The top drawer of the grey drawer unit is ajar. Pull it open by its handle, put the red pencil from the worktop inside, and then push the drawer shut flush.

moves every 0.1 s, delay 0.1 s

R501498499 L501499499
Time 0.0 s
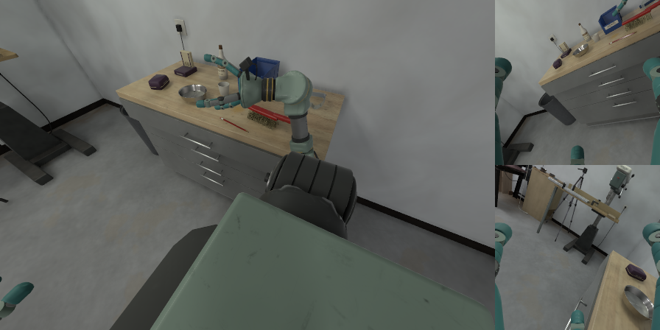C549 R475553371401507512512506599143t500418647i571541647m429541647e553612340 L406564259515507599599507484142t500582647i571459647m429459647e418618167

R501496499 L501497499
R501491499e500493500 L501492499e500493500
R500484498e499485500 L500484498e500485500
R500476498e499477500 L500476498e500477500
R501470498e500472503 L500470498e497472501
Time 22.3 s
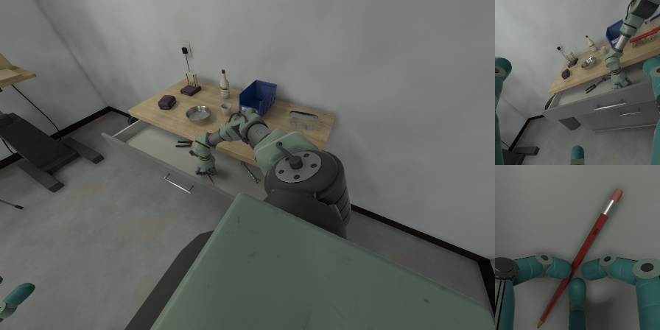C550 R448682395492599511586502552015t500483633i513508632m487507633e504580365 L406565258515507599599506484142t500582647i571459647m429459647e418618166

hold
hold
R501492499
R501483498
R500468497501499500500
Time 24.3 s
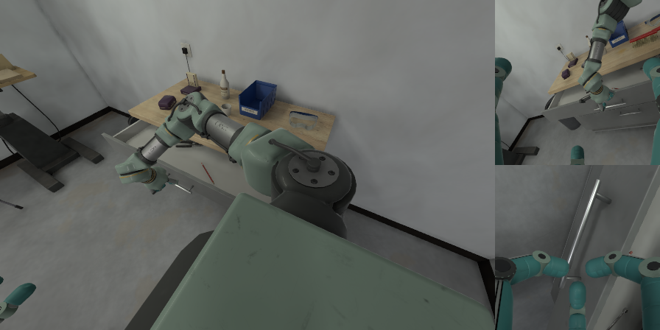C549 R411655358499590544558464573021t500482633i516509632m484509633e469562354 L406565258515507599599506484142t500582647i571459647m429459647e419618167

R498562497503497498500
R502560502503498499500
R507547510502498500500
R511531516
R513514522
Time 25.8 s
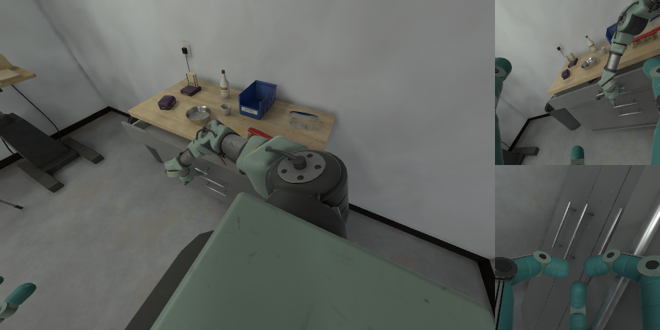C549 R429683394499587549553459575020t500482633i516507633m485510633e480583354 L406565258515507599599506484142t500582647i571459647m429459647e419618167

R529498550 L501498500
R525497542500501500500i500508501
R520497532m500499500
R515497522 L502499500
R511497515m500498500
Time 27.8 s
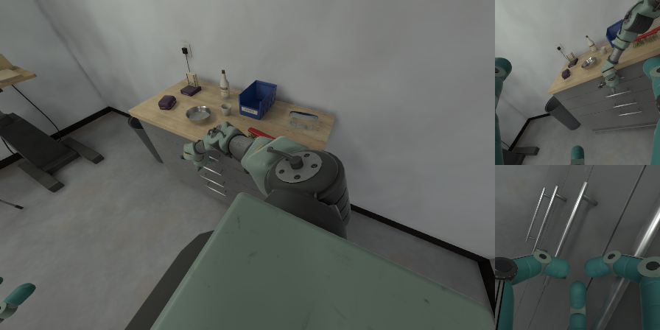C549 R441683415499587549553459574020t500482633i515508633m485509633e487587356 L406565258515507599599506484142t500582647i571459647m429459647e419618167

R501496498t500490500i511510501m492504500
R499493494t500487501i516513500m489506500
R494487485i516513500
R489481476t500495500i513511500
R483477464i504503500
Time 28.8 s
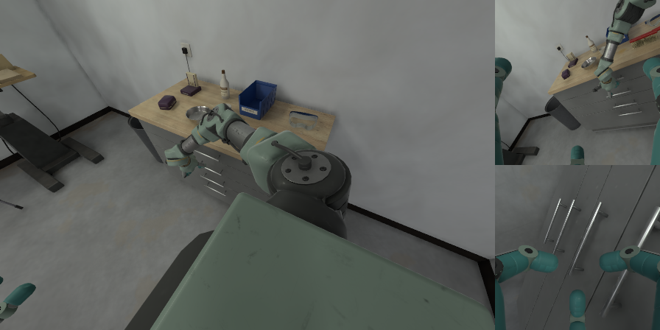C549 R430670395499587549553459574046t500470633i527516633m474515633e485574361 L406565258515507599599506484142t500582647i571459647m429459647e419618166

R495492488
hold
R501498498
hold
hold
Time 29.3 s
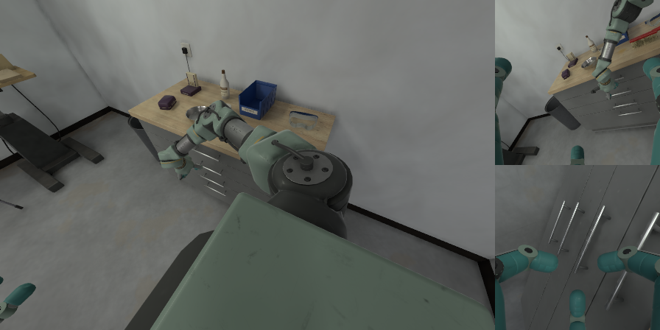C550 R428668391499587549553459574045t500470633i527515633m474515633e483571360 L406565258515507599599506484142t500582647i571459647m429459647e419618166

hold
hold
hold
hold
hold
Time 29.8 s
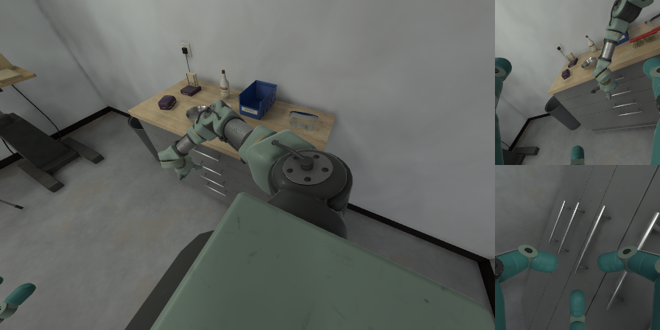C550 R428668391499587549553459574045t500470633i526515633m474515633e483571360 L406565258515507599599506484142t500582647i571459647m429459647e419618166

done
